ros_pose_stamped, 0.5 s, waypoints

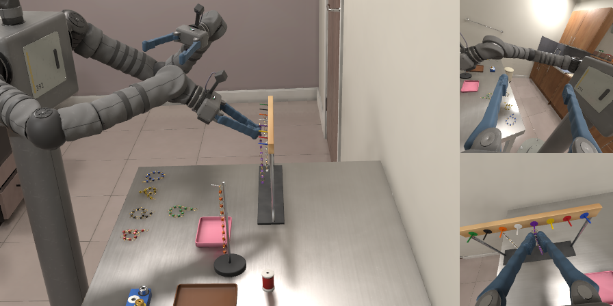R 783 -87 203, 80 21 -56, 26 -97 0, 4. L 452 103 349, -27 -96 -7, -95 25 17, 124. Camera 1223 -1487 871, -31 84 -44, 95 32 -6
right_pose: {position: {x: 0.7830, y: -0.0868, z: 0.2033}, orientation: {x: -0.877, y: -0.115, z: -0.463, w: 0.062}}
right_gripper: {position: 0.0044}
left_pose: {position: {x: 0.4517, y: 0.1026, z: 0.3485}, orientation: {x: 0.491, y: -0.542, z: 0.363, w: 0.577}}
left_gripper: {position: 0.1240}

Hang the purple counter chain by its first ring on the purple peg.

right_pose: {position: {x: 0.7961, y: -0.0836, z: 0.1983}, orientation: {x: -0.875, y: -0.116, z: -0.466, w: 0.059}}
right_gripper: {position: 0.0114}
